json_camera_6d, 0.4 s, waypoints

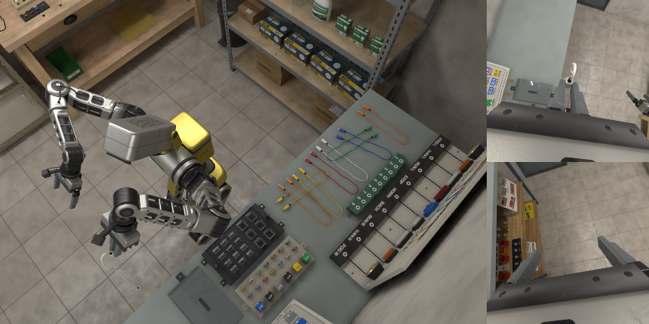R -711 134 1489, -41 75 53, -70 -63 35, 110. L -366 252 1072, -34 72 61, -70 -63 35, 12. Base. Camera 2469, -5 -44 -89
{"right": {"position": [-0.711, 0.134, 1.489], "rotation": [-0.593, 0.224, -0.774, -0.695, -0.628, 0.350], "gripper": 0.110}, "left": {"position": [-0.366, 0.252, 1.072], "rotation": [-0.633, 0.308, -0.711, -0.697, -0.625, 0.350], "gripper": 0.012}, "base": [0.000, 0.000, 0.000]}

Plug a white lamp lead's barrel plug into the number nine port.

{"right": {"position": [-0.710, 0.137, 1.488], "rotation": [-0.593, 0.226, -0.773, -0.695, -0.629, 0.349], "gripper": 0.110}, "left": {"position": [-0.364, 0.254, 1.071], "rotation": [-0.632, 0.308, -0.711, -0.697, -0.626, 0.348], "gripper": 0.000}, "base": [-0.019, 0.000, -0.045]}
